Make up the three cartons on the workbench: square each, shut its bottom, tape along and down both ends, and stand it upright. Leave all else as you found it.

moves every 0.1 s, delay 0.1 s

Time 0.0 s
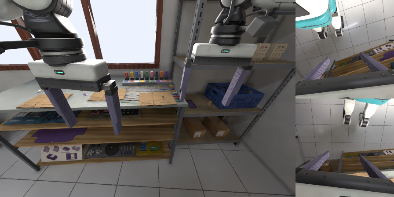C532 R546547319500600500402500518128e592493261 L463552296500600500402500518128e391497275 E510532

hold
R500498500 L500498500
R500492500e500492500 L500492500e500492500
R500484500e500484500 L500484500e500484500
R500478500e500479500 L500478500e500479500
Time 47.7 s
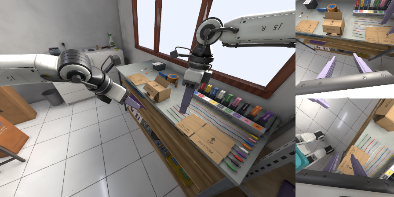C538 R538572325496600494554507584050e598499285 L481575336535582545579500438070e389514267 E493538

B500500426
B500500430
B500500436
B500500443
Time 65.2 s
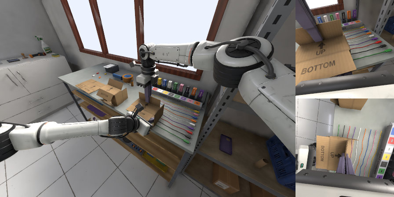C538 R500591360500600500556500583002e548517303 L507612343553560559574500433000e402558280 E493538

L459498476498504502500e462482477
L460497478498503501500e465482475
L463500479498503501500e467484473
L468504482498503501500
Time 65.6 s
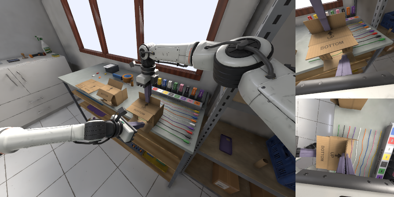C538 R500591360500600500556500583002e548517303 L491612333555563556571500430000e387553271 E493538

L480514489
L492524496
L498529499499500501500
L501527501
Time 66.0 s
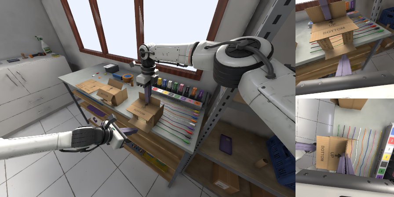C538 R500591360500600500556500583002e548517303 L483619329555564553570500428000e380553263 E493538

L504516507e507507506
L508505513e510501511
L510499515e511498513
L509497514e510496512
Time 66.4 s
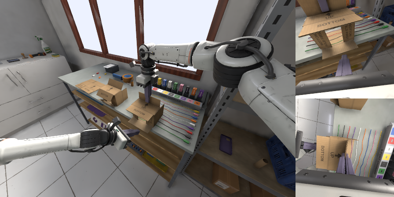C538 R500591360500600500556500583002e548517303 L486624332555565553570500428000e384557265 E493538

L505492509e505494507
L502486503e500491503
L501481502e497488501
L501480502e499487502
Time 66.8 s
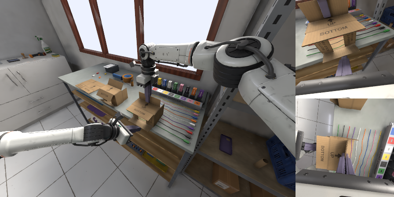C538 R500591360501600501556499583002e548517303 L488620335555565553570500428000e386554269 E493538

L503477506e501486504
L506476511e503483507
L510479519e510486512
L514482523e515488515
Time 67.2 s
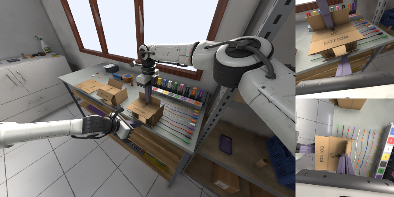C538 R500591360501600501556499583002e548517303 L489612338555565553570500428000e387548271 E493538

L511491516e510493510
Le504497504
hold
hold
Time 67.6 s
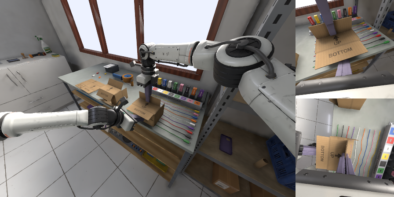C538 R500590361501600501556498583002e548517303 L492608342555565553570500428000e391544275 E493538

L501500502
L499498500
L491491488
L483484475
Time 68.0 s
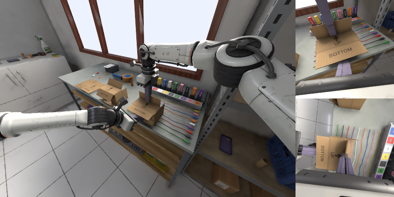C538 R500590361501600501556499583002e548517303 L492608341555565553570500428000e390544274 E493538

L479479469
L481478472
L488476483e485483484
L495474493e493481491
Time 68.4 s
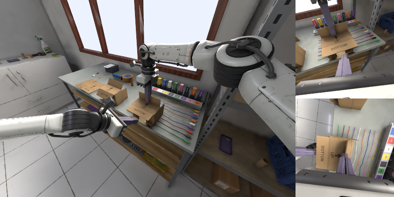C538 R500591360501600501556499583002e548517303 L484598330555564554570500428000e380541265 E493538

L499472498e497480496
L501473501e499481498
L504483507500500500500
L508496513
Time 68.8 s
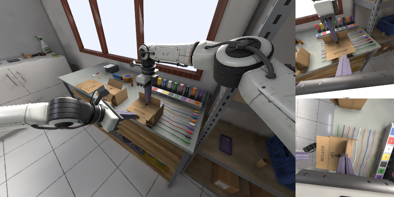C538 R500591360500600501556499583002e548517303 L483587329555564553570500428000e379532263 E493538

L510502516
L510503515
L506509509
L501516503
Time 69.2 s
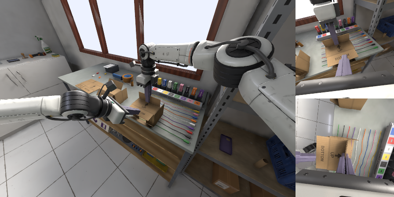C538 R500591360500600501556499583002e548517303 L488587335555564553570500428000e383532268 E493538

L499519501
L500520501
L502522505
L505524509e509509509
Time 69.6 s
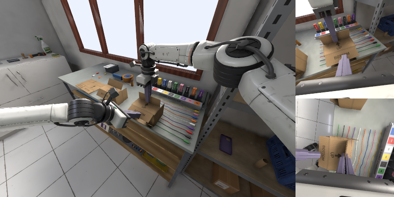C538 R500591360500600501556499583002e548517303 L488594336555564554570500428000e384537269 E493538

L509522515
L511517517
L508510513
L504503507
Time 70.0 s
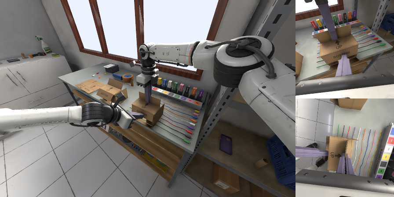C538 R500590360501600501556499583002e548517303 L491601341555564553570500428000e388540273 E493538

hold
hold
hold
L499498501
L489491490
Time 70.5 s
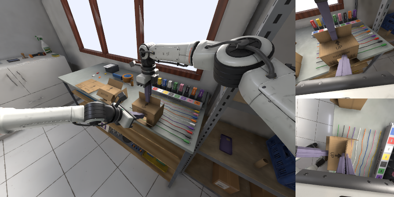C538 R500590360500600501556499583002e548517303 L492602342555565553570500428000e390541274 E493538

L478482478
L473478472
L475481472e473487469
L485488483e485491481
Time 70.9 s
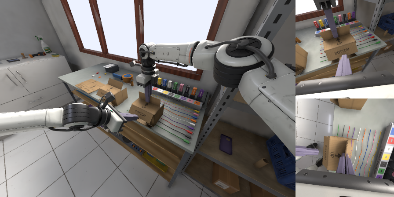C538 R500590360500600501556499583002e548517303 L484596334555564554570500428000e381538266 E493538

L495496494e496495494
hold
hold
R500504499 L499483509495496505540
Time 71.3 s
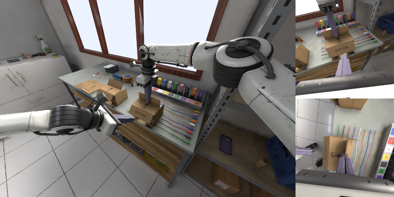C538 R500591360500600500556499583002e548517303 L481594329555564554570500428000e377536261 E493538

R501501500499500500510 L498465516489493510540
R502500501 L499456518487492512540
R503500502500500500528 L499458515488492511540
R503501504 L500474508492495507540
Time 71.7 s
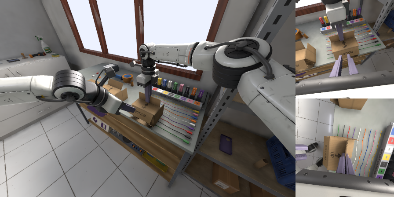C538 R500591360500600500555500583002e548518303 L480579335540578548576500436031e385523267 E493538

R505501506501500500540 L501492502497498502530
R504501507500500500530
R505500508500500500512
R504501506 L500500500
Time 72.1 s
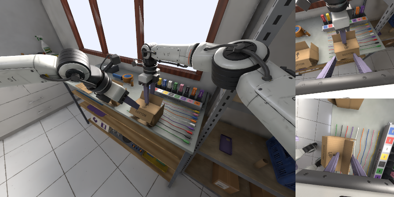C538 R502591363500600500556500583050e548519303 L480575336536582545578500438070e390517270 E493538

R503497504
R501477502
R502458499
R510459489
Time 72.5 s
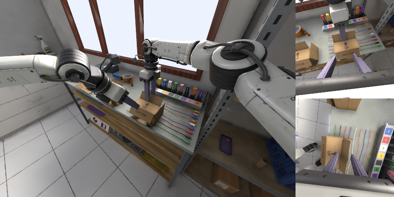C538 R503584364500600500555500583050e546518303 L480575336536582545579500438070e390517270 E493538

R519473479499500500500
R528486470498500501500
R532493464498500501500e556475487
R534496460498500501500e555479483
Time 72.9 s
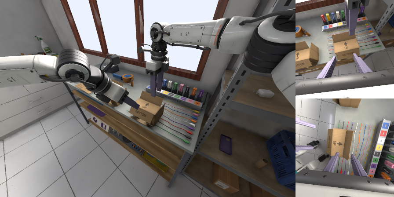C538 R512574354499600499555501583050e560507300 L480575336536582545578500438070e390517270 E493538

R535497459497500501500e552485481
R535498460497500501500e549490480
R535498461497499501500e546493478
R535498461497499501500e545497476
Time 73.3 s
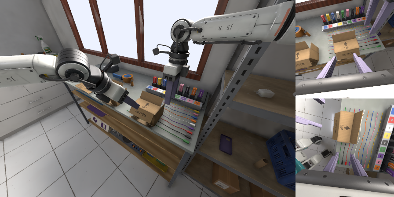C538 R525572339498600498555503583050e583499292 L480575336536582545578500438070e390517270 E493538

R533498463497500501500e540500476
R521499477
R507500492
hold
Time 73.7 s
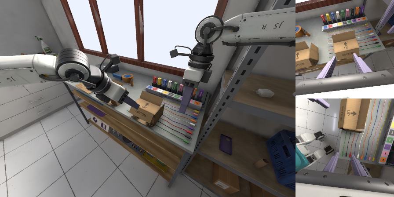C538 R538571325496600495554506584050e599498282 L480575336536582545578500438070e390517270 E493538

hold
L500500500 B500500501
B500500506
B500500515
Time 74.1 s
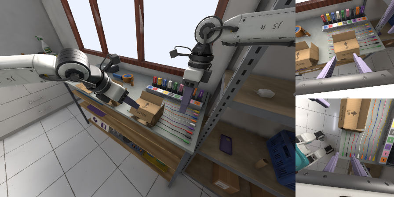C538 R538571325496600494555507584050e599498282 L480575336536582545578500438070e390517271 E493538

B500500526
R499500500 L499500500 B500500536
B500500546
R499500500 L499500500 B500500555
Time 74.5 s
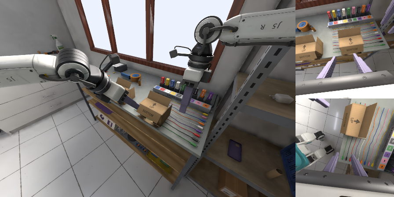C538 R538571325496600494554507584050e600498281 L480575337536582545579500438070e391517272 E493538

R499500500 B500500562
L499500499 B500500568
Le501496499 B500500573
B500500577
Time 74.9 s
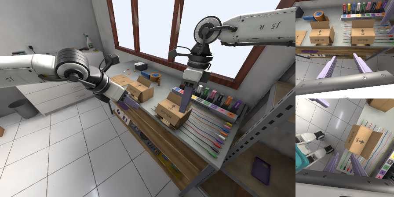C538 R538571325496600494554507584050e599498283 L480575336536582545578500438070e389517270 E493538

L500500500 B500500579
R499500500 B500500579
B500500578
B500500575
